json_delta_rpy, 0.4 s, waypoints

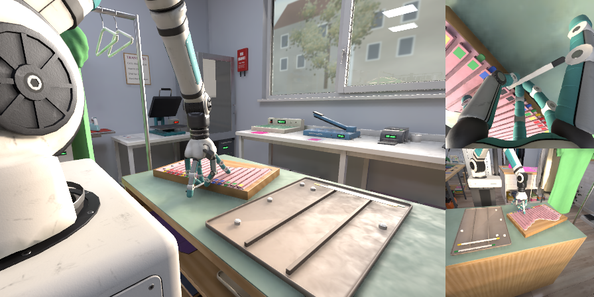R 489 342 41, 5 2 -100, -30 95 0, 10, tips 0 -13 147, 105 -34 135, 8 11 147, -7 10 147, -104 -34 137. Base. Camera 100 -234 299, 62 75 -21, 77 -64 -2

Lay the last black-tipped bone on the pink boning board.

{"arm": {"position": {"x": -0.1, "y": 0.0, "z": 0.0}, "grip": 0.05, "index": {"index_x": 0.0, "index_y": -0.1, "index_z": -0.1}, "ring": {"ring_x": -0.1, "ring_y": 0.1, "ring_z": 0.0}, "little": {"little_x": -1.0, "little_y": 0.0, "little_z": 0.0}}, "base": {"forward": -0.1, "left": 0.2, "turn_left": 0.0}}
